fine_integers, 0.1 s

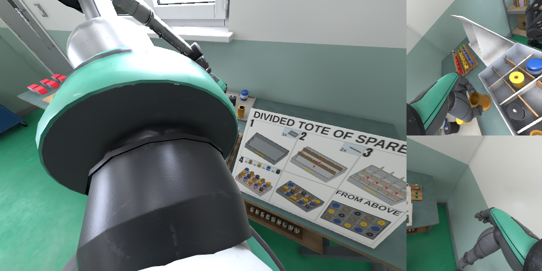R 418 -310 527, 0 0 -100, 100 0 0, 96, tips 15 -12 123, 21 106 124, 4 106 125, -13 107 122, -28 104 102. L 253 534 146, 1 1 -100, -66 75 1, 19, tips 15 -22 124, 15 -67 125, 7 -45 63, -10 -42 56, -22 -41 51. Base. Head 71 48. Camera 63 75 531, 15 63 -76, 94 -33 -8
41767,-30977,52681,22153,22200,0,9600,1499,-1204,12306,2111,10564,12424,397,10632,12533,-1253,10668,12163,-2813,10436,10223,25258,53369,14555,-10963,29339,145,1905,1529,-2234,12422,1494,-6741,12476,681,-4536,6293,-1039,-4247,5593,-2188,-4128,5105,0,0,0,12340,8439

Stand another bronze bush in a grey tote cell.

41760,-31008,52676,22152,22198,10,9600,1492,-1200,12307,2113,10562,12425,393,10631,12533,-1256,10665,12164,-2816,10434,10224,20328,51459,14783,-8378,30304,135,385,1612,-3321,12216,1677,-5729,12222,683,-4514,6334,-1062,-4271,5566,-2144,-4128,5100,5,0,-1,12330,8442
